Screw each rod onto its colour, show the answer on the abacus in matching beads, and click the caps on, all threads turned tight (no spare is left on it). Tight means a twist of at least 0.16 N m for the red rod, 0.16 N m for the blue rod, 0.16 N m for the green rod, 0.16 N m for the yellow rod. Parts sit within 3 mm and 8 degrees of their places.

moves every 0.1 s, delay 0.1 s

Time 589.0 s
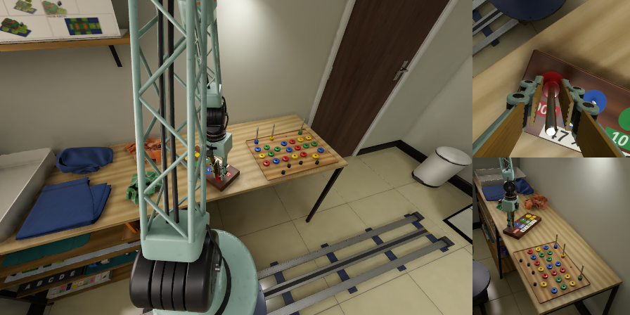C544 R477667392500600499411500547027e476467366 E392544

R500500500501543500500
R500500500500542500500
R500500500499543501500
R500500500500544500500
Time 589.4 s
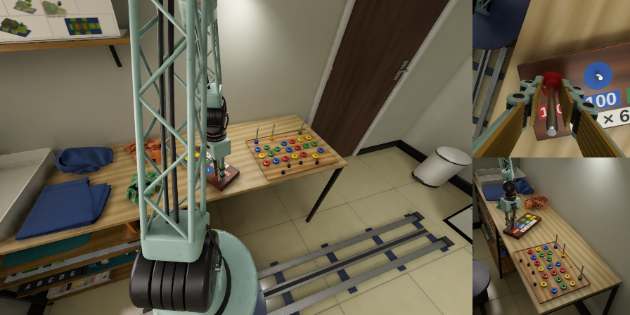C544 R477667392500600500455500589027e476467365 E392544

R500500500500543500500
R500500500500542499500
R500500500500542500500
R500500500500544500500
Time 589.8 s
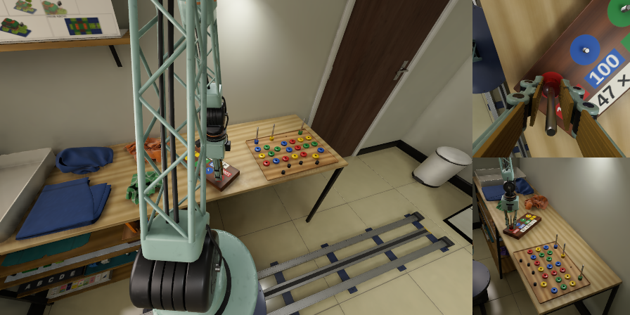C544 R477667392500600500514500599027e476467366 E392544

R500500500500544501500
R500500500500542500500
R500500500500542500500
R500500500500543500500
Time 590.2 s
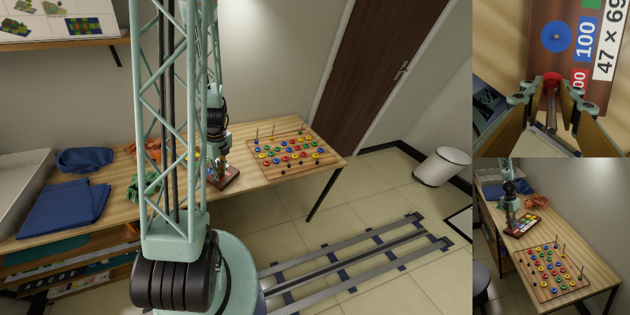C544 R477667392500600500571500570027e476467366 E392544

R500500500500543500500
R500500500500543500500
R500500501499542500500
R500500500500543500500
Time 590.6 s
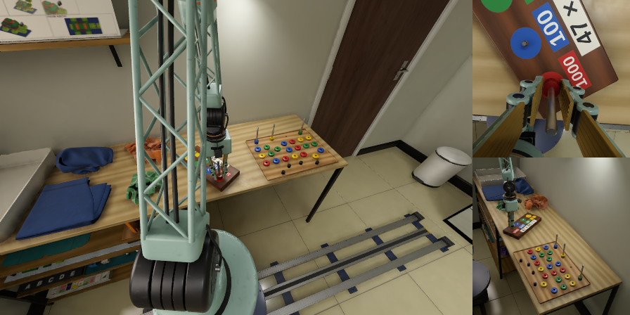C544 R477667392500600500599500515027e476467366 E392544

R500500500500542500500
R500500500501542500500
R500500500500543500500
R500500501499543500500
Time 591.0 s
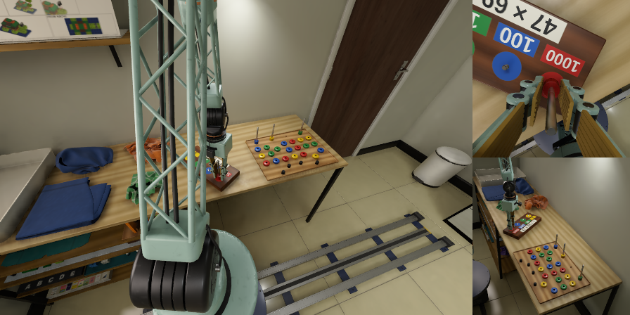C544 R477667392500600500589500455027e476467366 E392544

R500500500500543500500
R500500500501542500500
R500500500501542500500
R500500500500543500500
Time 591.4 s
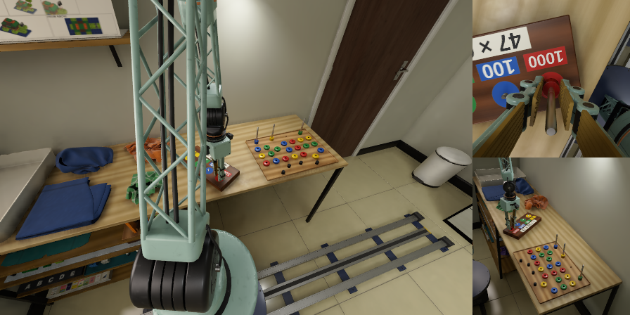C544 R477667392500600501546501411027e476467366 E392544

R500500500499543500500
R500500500500543500500
R500500500500543500500
R500500500500543500500
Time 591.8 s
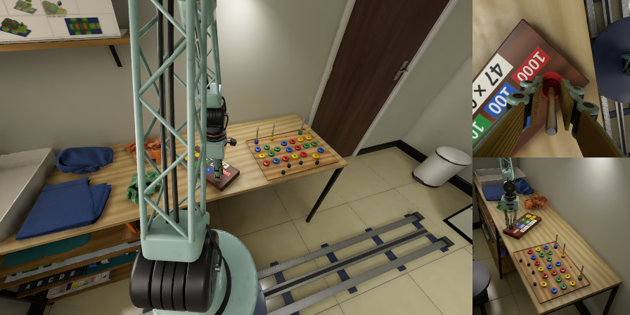C544 R477667392500600500485500401027e476467366 E392544

R500500500500544500500
R500500500500543500500
R500500500500543500500
R500500500500544500500
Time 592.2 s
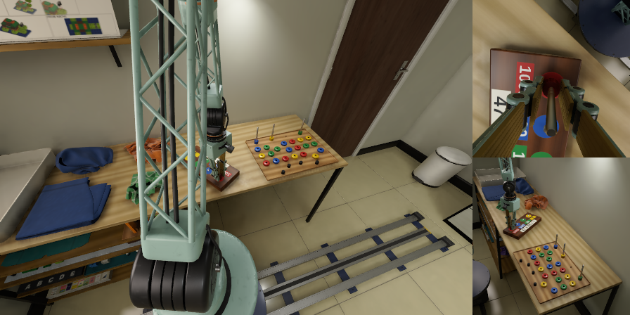C544 R477667392500600500430500428027e476467366 E392544

R500500500501543500500
R500500500501537500510
R500500500499523500507
hold
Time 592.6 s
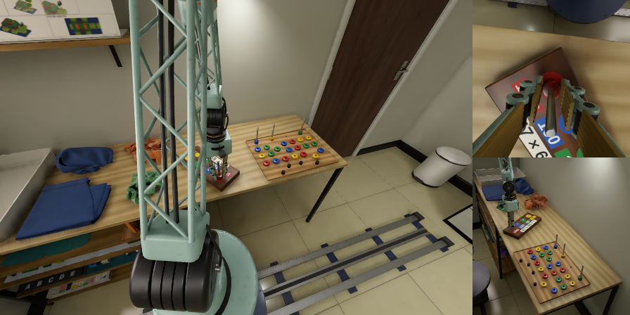C544 R477667392500600501403500478034e476467366 E392544

hold
hold
hold
R500500500500482500500
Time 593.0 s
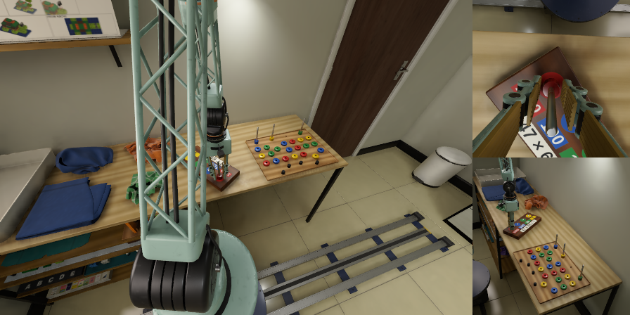C544 R477667392500600500402500480035e476467366 E392544

R500500500500465500500
R500500500500457500500
R500500500500457500500
R500500500500457500500
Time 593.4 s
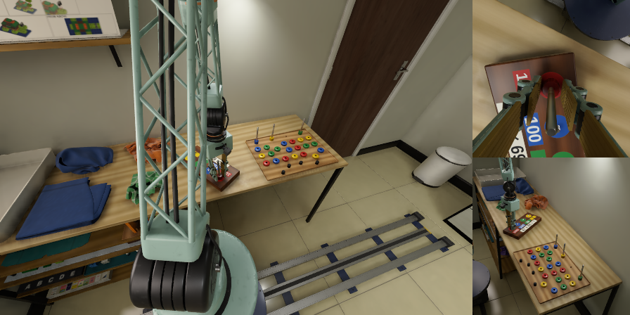C544 R477667392500600500423500436035e476467366 E392544

R500500500500457500500
R500500500500458500500
R500500500500458500500
R500500500500457500500
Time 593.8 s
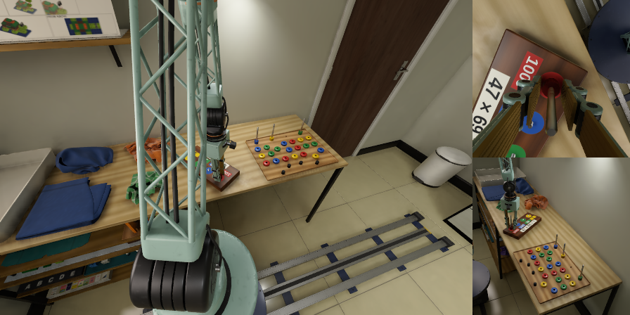C544 R477667392500600500475500403035e476467366 E392544

R500500500500457500500
R500500500500458500500
R500500500500458500500
R500500500500458500500
